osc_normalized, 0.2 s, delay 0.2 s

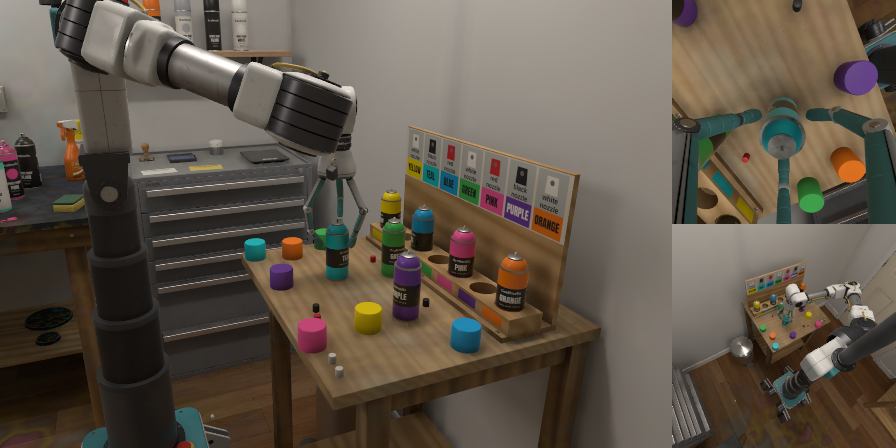R 455 -156 943, 0 0 -100, -50 86 0, 64, tips 0 -39 200, 33 19 200, -33 19 200. Base. Camera 29 -1172 1364, 36 87 -33, 92 -38 1

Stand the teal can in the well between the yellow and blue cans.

[0.000, 0.000, 0.000, 0.000, 0.000, 0.000, 0.39, 0.000, 0.039, 0.000, -0.033, -0.011, -0.001, 0.033, -0.017, -0.001, 0.000, 0.000, 0.000]
